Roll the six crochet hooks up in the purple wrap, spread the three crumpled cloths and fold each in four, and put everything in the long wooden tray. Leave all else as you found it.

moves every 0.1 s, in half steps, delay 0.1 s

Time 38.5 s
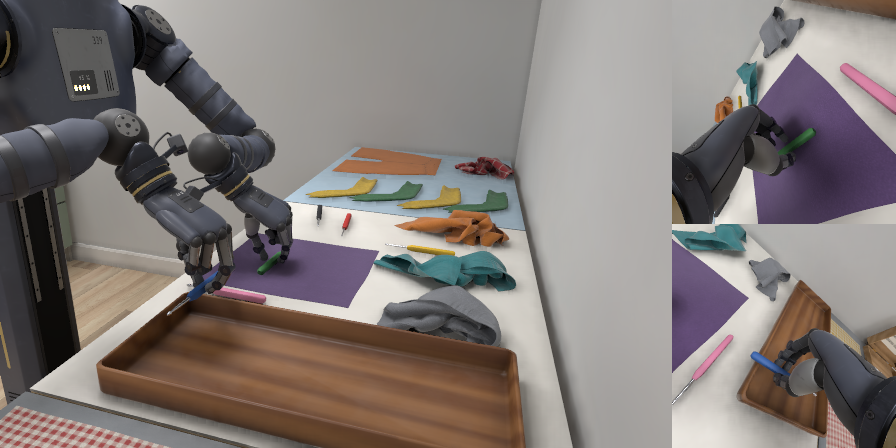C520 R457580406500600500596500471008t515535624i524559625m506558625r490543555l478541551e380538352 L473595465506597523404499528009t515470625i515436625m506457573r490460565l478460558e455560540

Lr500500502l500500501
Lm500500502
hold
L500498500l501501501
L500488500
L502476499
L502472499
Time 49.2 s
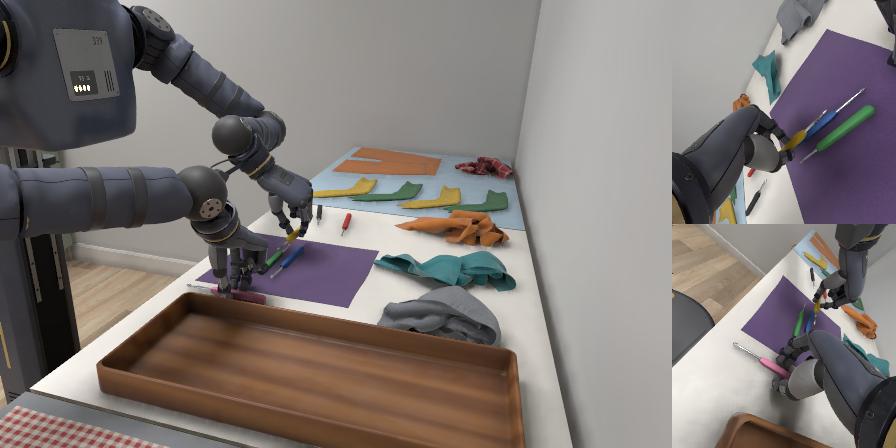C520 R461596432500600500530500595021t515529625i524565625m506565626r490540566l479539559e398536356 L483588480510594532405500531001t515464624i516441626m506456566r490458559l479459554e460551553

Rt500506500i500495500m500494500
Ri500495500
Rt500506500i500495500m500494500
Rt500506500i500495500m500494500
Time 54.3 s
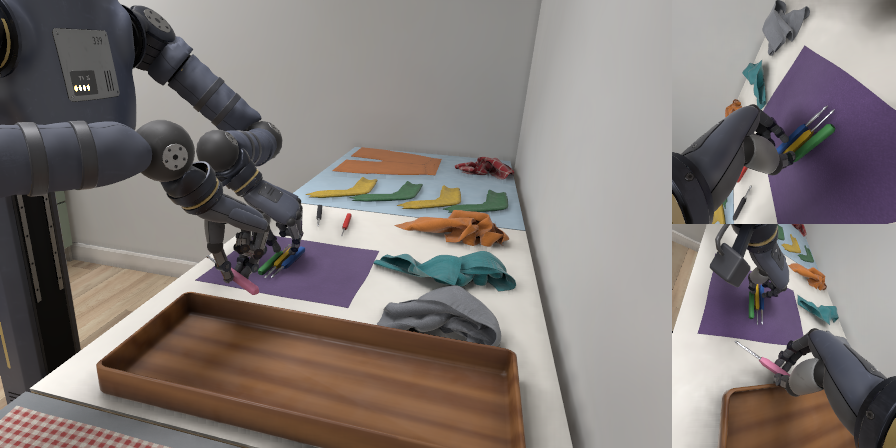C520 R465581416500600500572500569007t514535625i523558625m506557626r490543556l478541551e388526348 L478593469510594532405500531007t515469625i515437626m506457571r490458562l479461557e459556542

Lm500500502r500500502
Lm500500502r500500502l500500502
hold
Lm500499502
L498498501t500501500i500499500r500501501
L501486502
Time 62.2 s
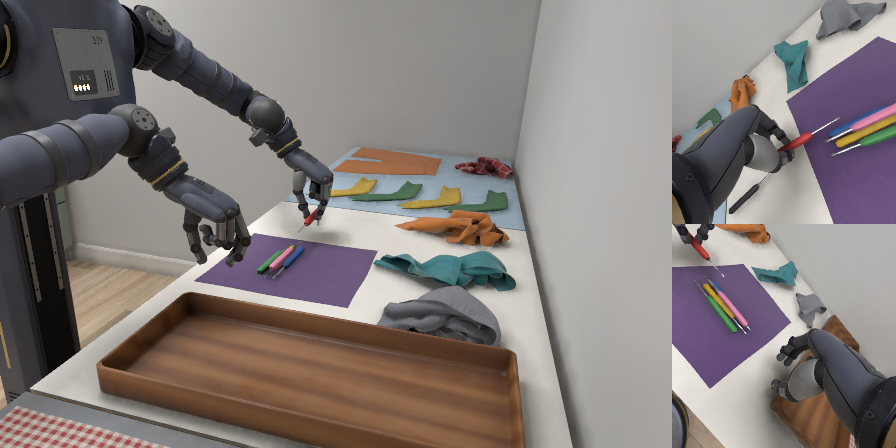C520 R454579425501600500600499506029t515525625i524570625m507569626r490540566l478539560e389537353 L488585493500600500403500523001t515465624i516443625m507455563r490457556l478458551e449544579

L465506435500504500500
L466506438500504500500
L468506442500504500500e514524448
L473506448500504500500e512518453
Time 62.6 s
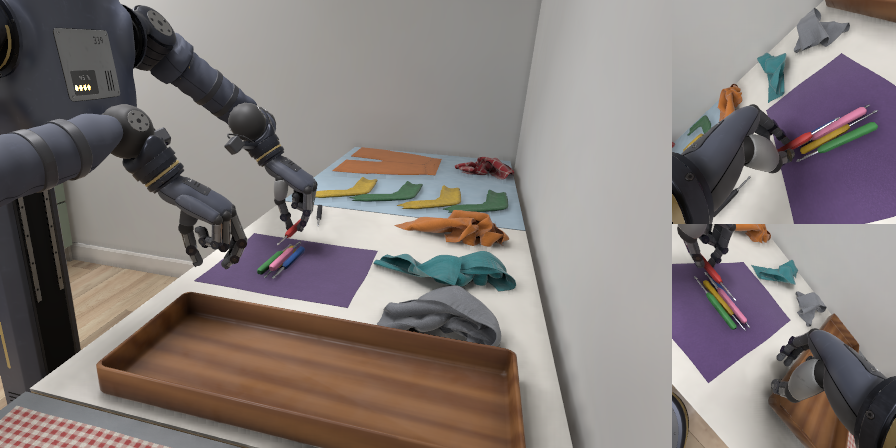C520 R455579425500600500600500506029t515525625i524570625m507569626r490540566l478539560e389537353 L480586478500600500404500526001t515465624i516443625m507455563r490457556l478458551e453552566

L480506459500504500500e507516462
L485508470498504501500e503514472
L491508480
L494508485
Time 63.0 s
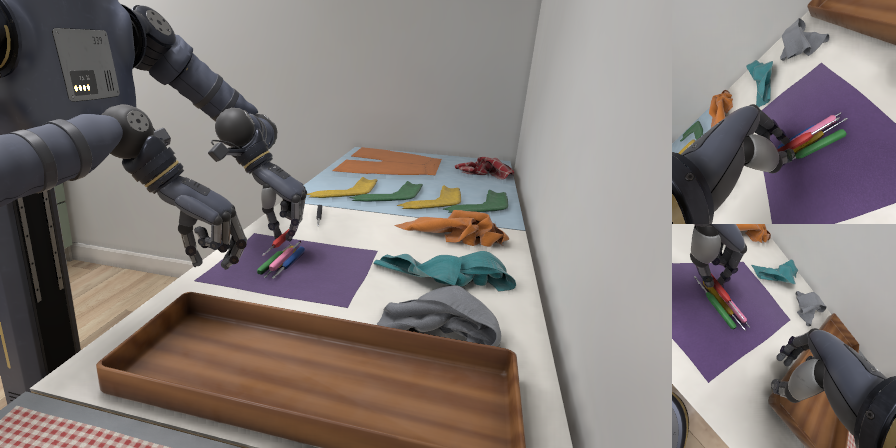C520 R455580425500600500600500506029t515525625i524570625m507569626r490540566l478539560e389537353 L477588473500600500404500528001t515465624i516443625m507455563r490457556l478458551e454555560

L495508489
L497508493
hold
L500502500
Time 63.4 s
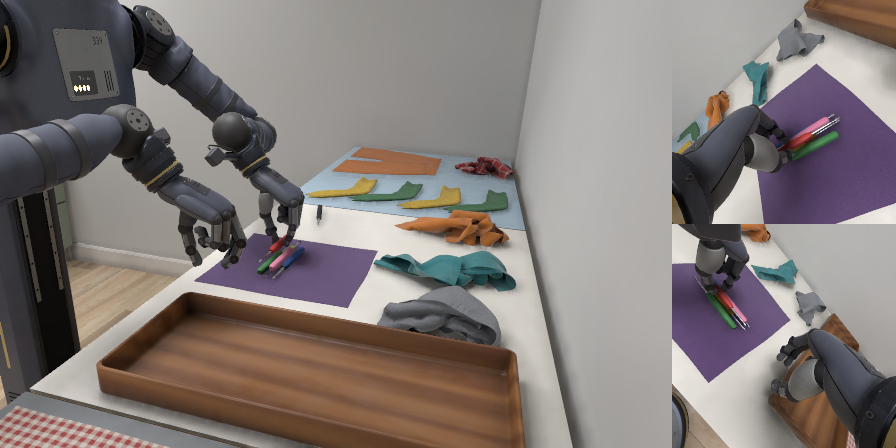C520 R455579425500600500600500506029t515525625i524570625m507569626r490540566l478539560e389537353 L477589471500600500404500528001t515465624i516443625m507455563r490457556l478458551e453556558

hold
hold
L501504502
L501508502
L501510502502502499500
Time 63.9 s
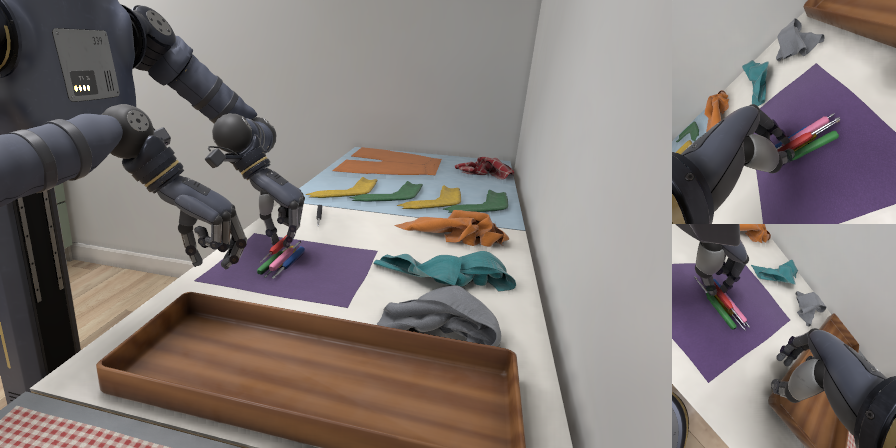C520 R455579425500600500600500506029t515525625i524570625m507569626r490540566l478539560e389537353 L477591471500600500404500529001t515465624i516443625m507455563r490457556l478458551e453556558

L501508502t501491497i501509497
Lt500497499i500503499
Lt500501500i500499500
L500500500t500502500i500498500
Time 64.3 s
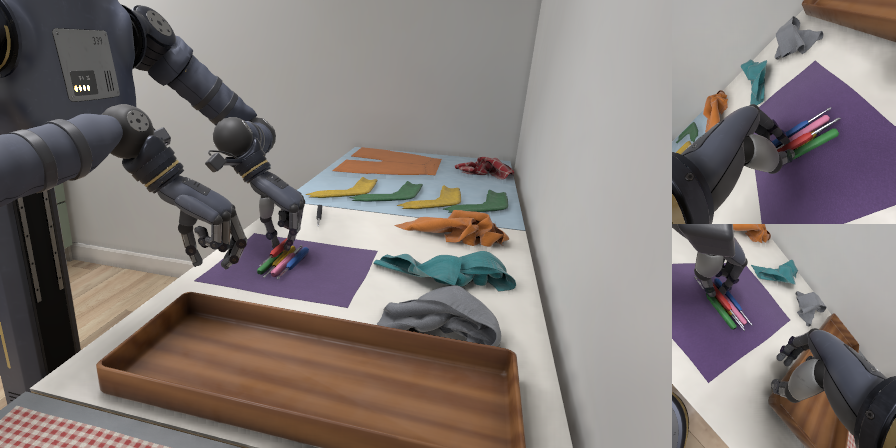C520 R455579425500600500600500506029t515525625i524570625m507569626r490540566l478539560e389537353 L477591471500600500404500529003t515466624i516441626m507455563r490457556l478458551e453556559

Lt500503500i500497500
hold
Li499497500m500500501r500501501l500500501
Lm500501505r500502504l501502503
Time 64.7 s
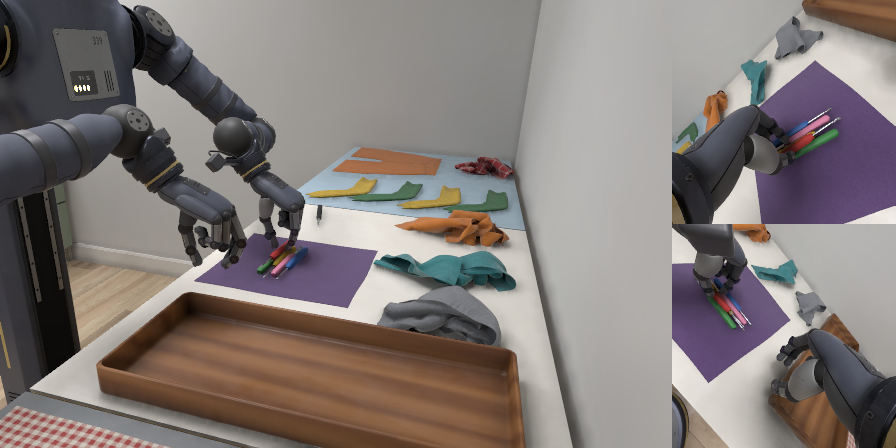C520 R455579425500600500600500506029t515525625i524570625m507569626r490540566l478539560e389537353 L477592471500600500404500529007t515468624i516439626m507455563r490457556l478458551e453556559

Lm500503506l500501503
Lm500501504r500501507l501502505
Lm500502504r500501505l500501503
Lm500501504r500500504
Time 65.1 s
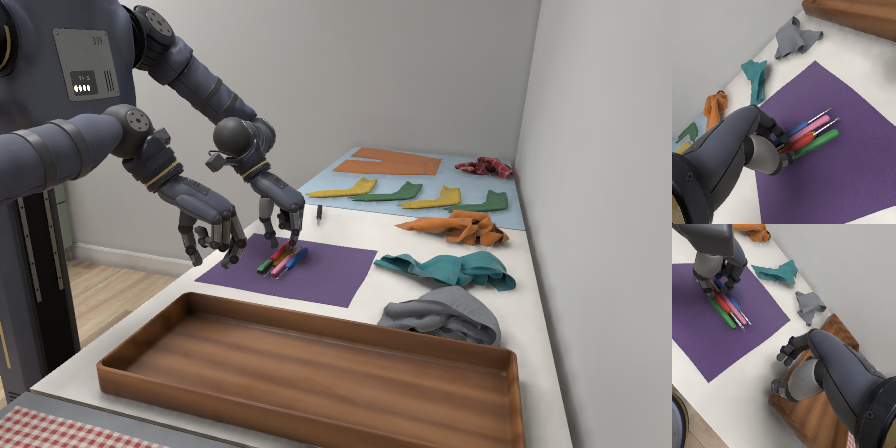C520 R455579425500600500600500506029t515525625i524570625m507569626r490540566l478539560e389537353 L477592471500600500404500529007t515468624i515437626m507457568r490459563l479460556e453556559

Lr500500502l500500502
L500498500t500501500r500500502
L501486502m500499502
L499472503l500500502
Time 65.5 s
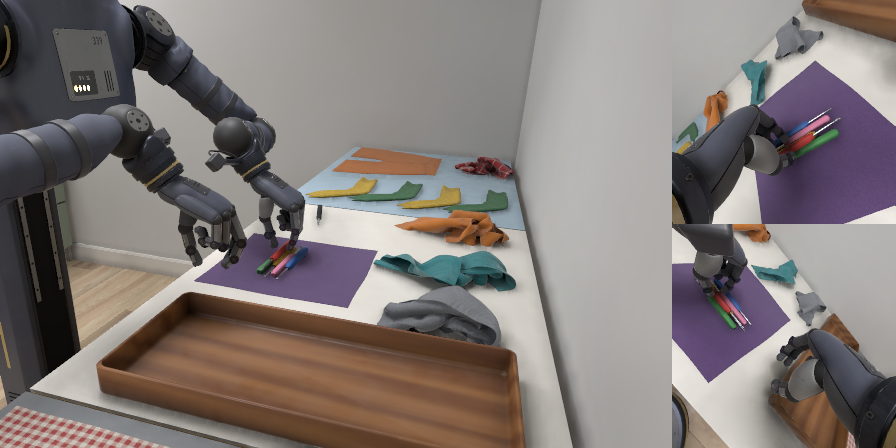C520 R455579425500600500600500506029t515525625i524570625m507569626r490540566l478539560e389537353 L477589471500600500404500529007t514469624i515437626m507458572r490460565l478460558e453556559

L500472504500498500500r500500501
L501480508i500499500m499499501
L505488515500494500500m499499501
L508496527500490500500t501501500
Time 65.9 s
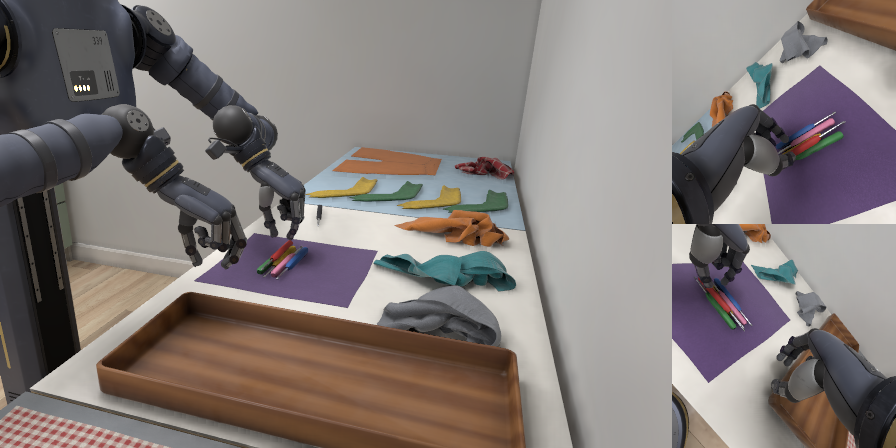C520 R455579425500600500600500506029t515525625i524570625m507569626r490540566l478539560e389537353 L477586473500600500404500527008t514469624i515436626m506457573r490460566l478460560e454555559

L511500545500490500500
L516500561500488500500e487478556
L520500574498488501500e482468569
R500500500 L522500584500490500500t500501500e475464578
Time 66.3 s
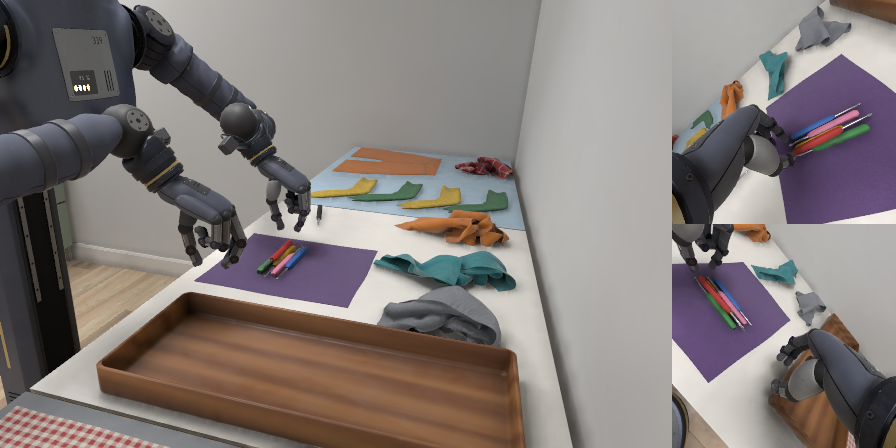C520 R455579425500600500600500506029t515525625i524570625m507569626r490540566l478539560e389537353 L481586486500600500402500518009t515470624i515436626m506456574r490460566l478460560e451550571

L523502593500490500500e469456584
L525500596500488500500i500499500
L526500598500488500500
L525500596500488500500
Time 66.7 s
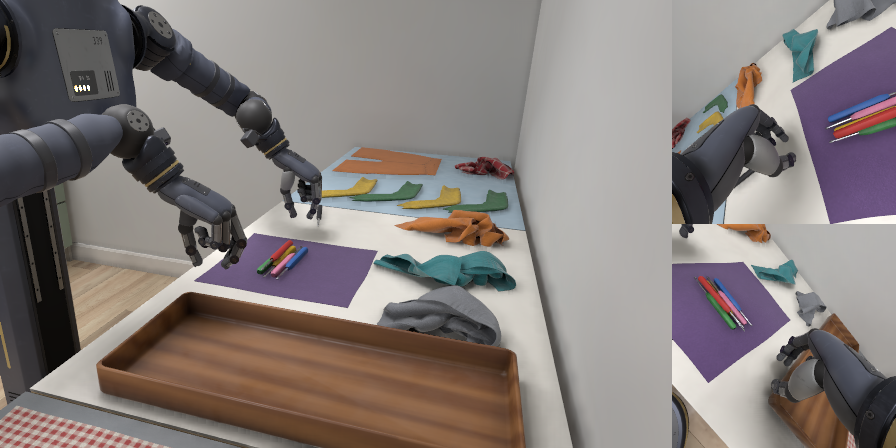C520 R455579425500600500600500506029t515525625i524570625m507569626r490540566l478539560e389537353 L487586509500600500400500509010t515471624i515435626m506456574r490460566l478460560e443540589

L524498590500488500500
L521500583500490500500
L517500569500490500500
L514500557500488500500
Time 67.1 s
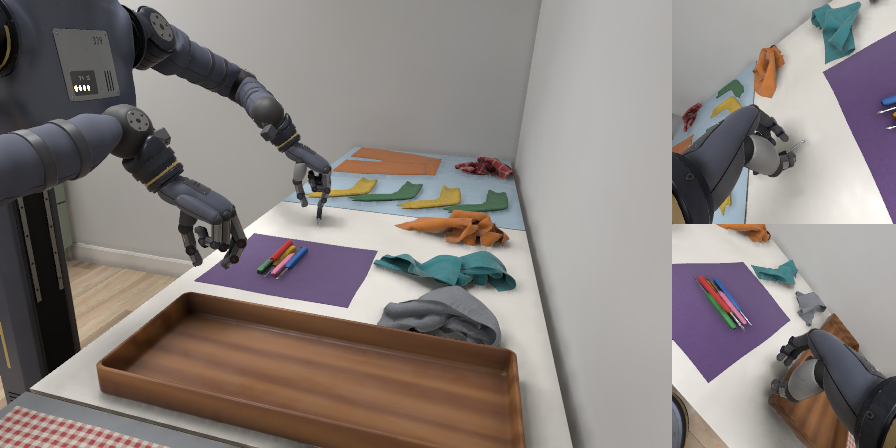C520 R455579425500600500600500506029t515525625i524570625m507569626r490540566l478539560e389537353 L491586526500600499400500501010t515471624i515435626m506456574r490460566l478460560e436527600

L511506545
L510510537
L508516534
L507520530
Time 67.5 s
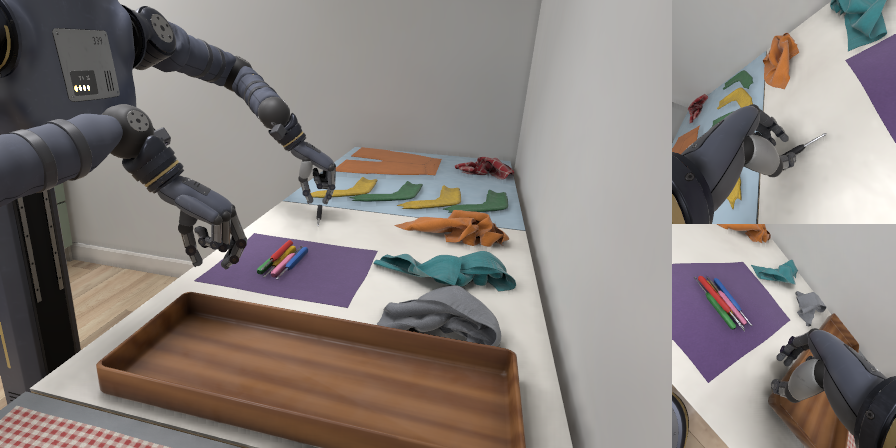C520 R455579425500600500600500506029t515525625i524570625m507569626r490540566l478539560e389537353 L493588534500600499400500499010t515471624i515435626m506456574r490460566l478460560e432521604

L505522522
L502522514
L501520506
L501516502
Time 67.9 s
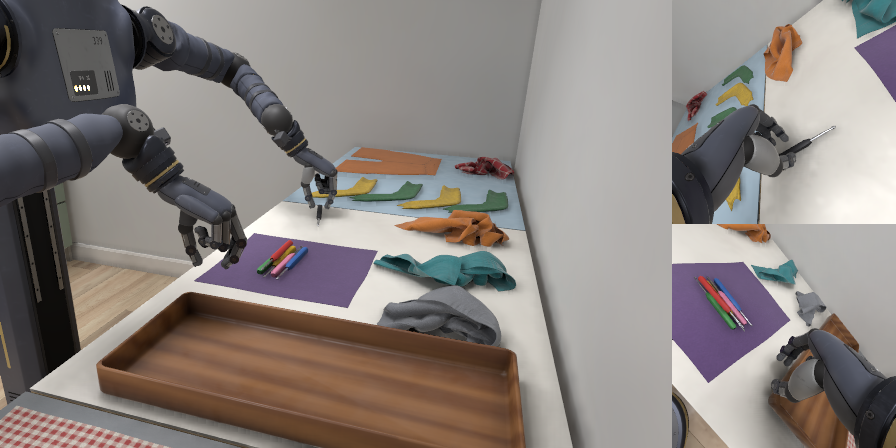C520 R455579425500600500600500506029t515525625i524570625m507569626r490540566l478539560e389537353 L494593537500600499400500499010t515471624i515435626m506456574r490460566l478460560e431520605

L499514498
L499514498
L500512500
L500510500
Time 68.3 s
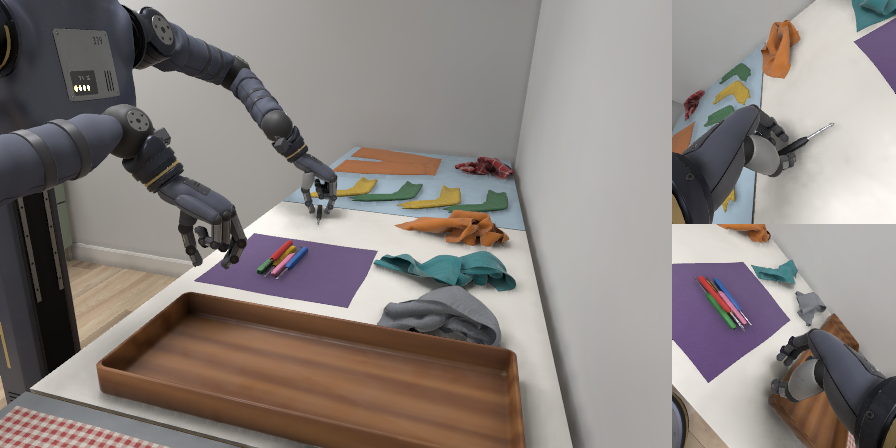C520 R455579425500600500600500506029t515525625i524570625m507569626r490540566l478539560e389537353 L494596537500600500400500499010t515471624i515435626m506456574r490460566l478460560e431522604

L500506500
hold
hold
L498500501t500496500i500505500
L497500499t500495500i500506500
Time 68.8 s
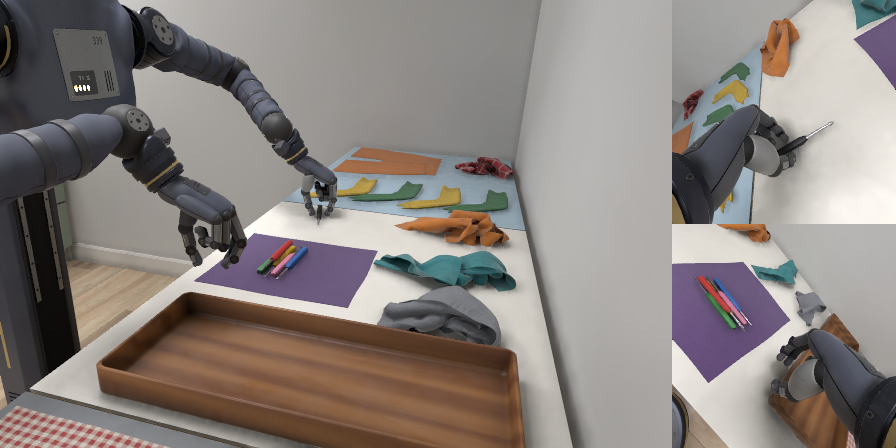C520 R455579425500600500600500506029t515525625i524570625m507569626r490540566l478539560e389537353 L494596537500600500400500499008t515469624i515437626m506456574r490460566l478460560e431522604

Li500506500
Lt500496500i501507500
Lt500496500i501507500
Lt500499500i501503499
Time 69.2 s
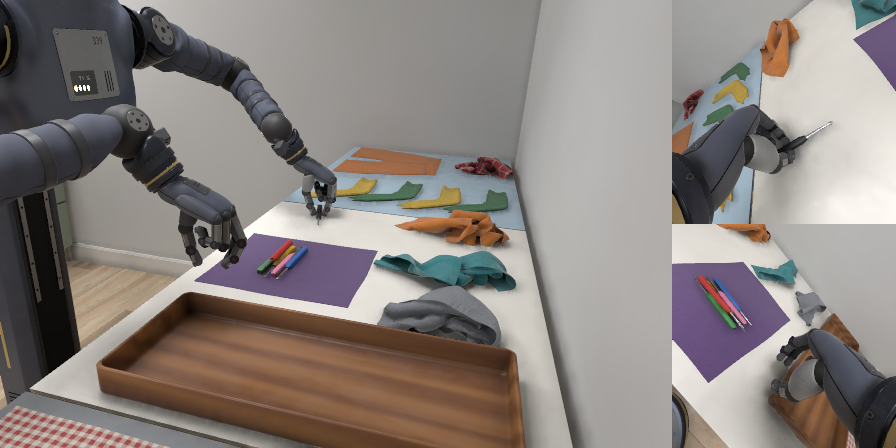C520 R455579425500600500600500506029t515525625i524570625m507569626r490540566l478539560e389537353 L494596537500600500400500499002t515466625i516442627m506456574r490460566l478460560e431522604

Lt500496498i501506497r500500499
Lt501491497i502510496m501500497r500500497l501500498
Lt501487496i502512496
Lm500500497r500500497l501499497
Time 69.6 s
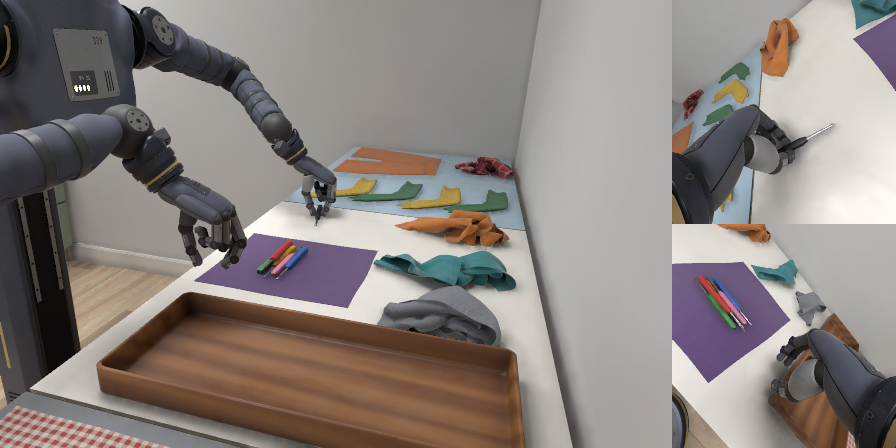C520 R455579425500600500600500506029t515525625i524570625m507569626r490540566l478539560e389537353 L493596537500600500400500499001t515466624i517444626m507456571r490460563l479460558e431522604

Lm500500497r500500497
L500494500m500500497l500500498
L500490500m500500497r500500497l500500498
L500486500
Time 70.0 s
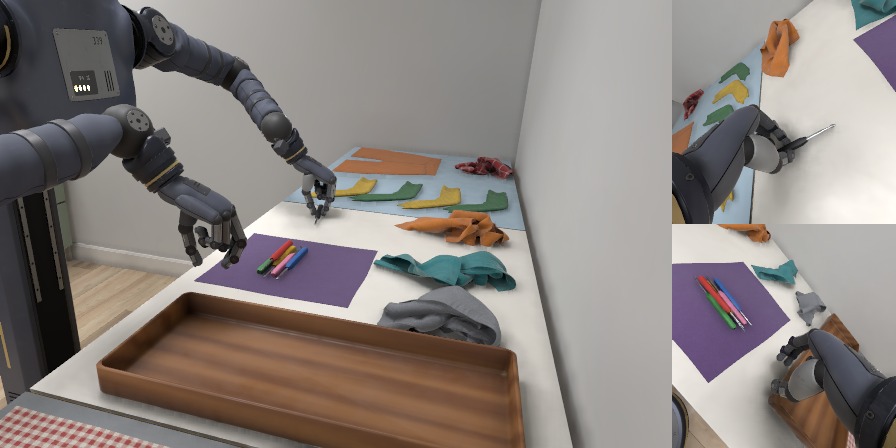C520 R455579425500600500600500506029t515525625i524570625m507569626r490540566l478539560e389537353 L493595537500600500400500499001t515465624i517443626m506456568r490460560l479460555e431522604

L500486500t502489496m500500497r500500497l500499498
L500484500
L500484496m500500497r500499498l500499498
L499484487500504500500
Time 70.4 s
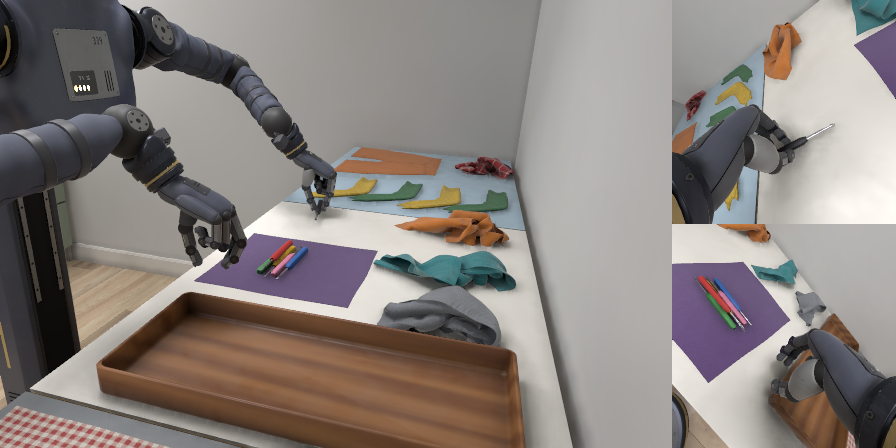C520 R455579425500600500600500506029t515525625i524570625m507569626r490540566l478539560e389537353 L493592536500600499400500499001t515465624i517443626m506456565r491459558l478459553e431520605

L496482476500506500500m500499498r499499498l500499498
L493478459500508500500e518514486
L491478445500508500500
L490480432500508500500t502489497m500500499r500498499l500500499
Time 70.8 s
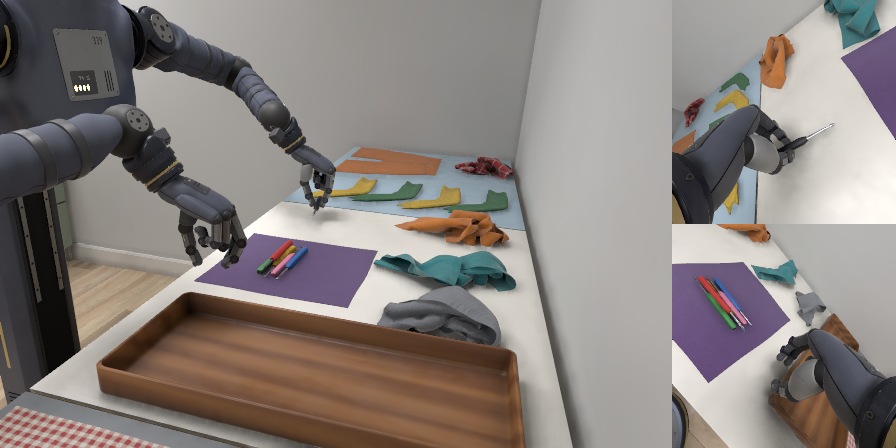C520 R455579425500600500600500506029t515525625i524570625m507569626r490540566l478539560e389537353 L492588528500600500400500504001t515465624i517443626m506455564r490459556l478458552e434523602

L489482426500510500500
L488486427500510500500
L487490429500508500500
L485494432500508500500
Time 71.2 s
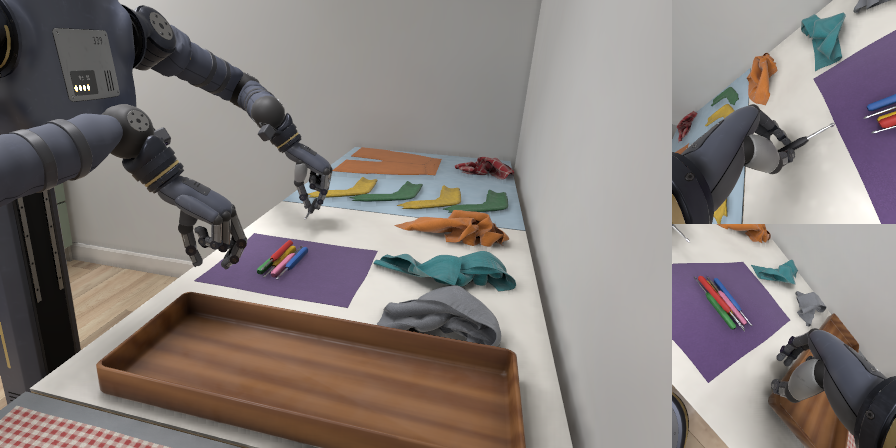C520 R455579425500600500600500506029t515525625i524570625m507569626r490540566l478539560e389537353 L489584511500600500401500512001t516465624i517444626m506455563r490457556l478458551e441535593

L485500432500508500500
L484502428500508500500e533542442
L485502426500508500500e534540437
L484504424500508500500e530538434
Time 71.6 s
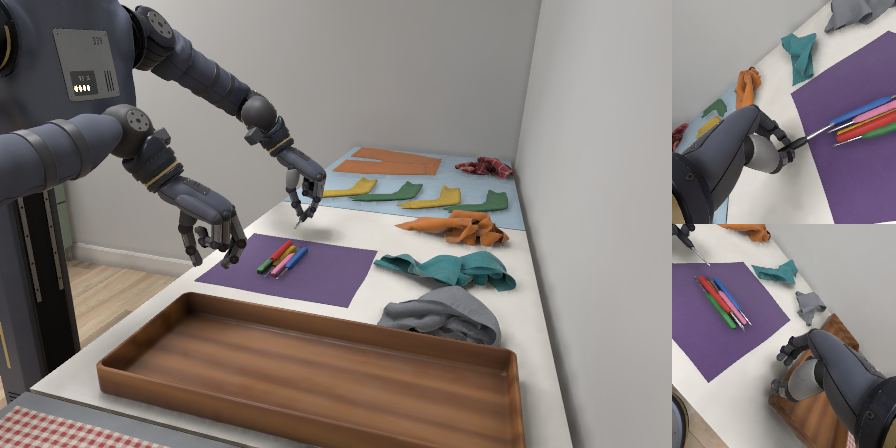C520 R455579425500600500600500506029t515525625i524570625m507569626r490540566l478539560e389538353 L486585495500600500402500518001t516465624i517444626m506455563r490457556l478458551e448544581

L482504425500508500500
L484504428500508500500
L485506432500508500500
L486506438500510500500
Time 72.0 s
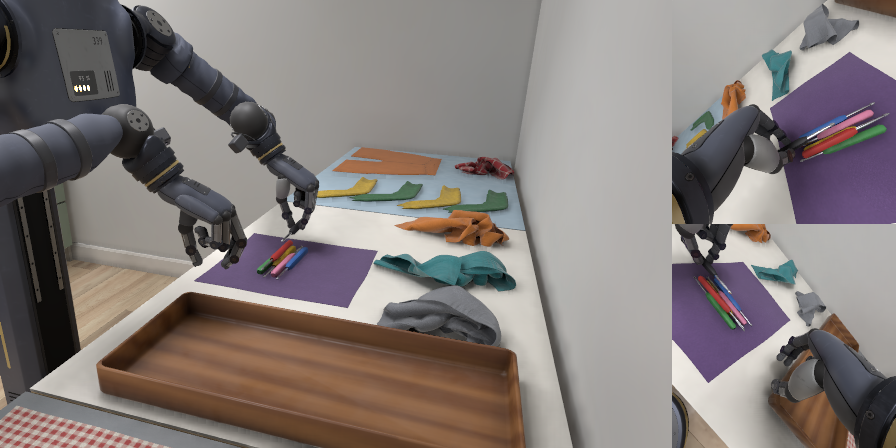C520 R455579425500600500600500506029t515525625i524570625m507569626r490540566l478539560e389537353 L483586481500600500403500523001t516465624i517444626m506455563r490457556l478458551e453552567

L487506447500510500500
L489506459500508500500
L491506469500506500500
L496508480500504500500
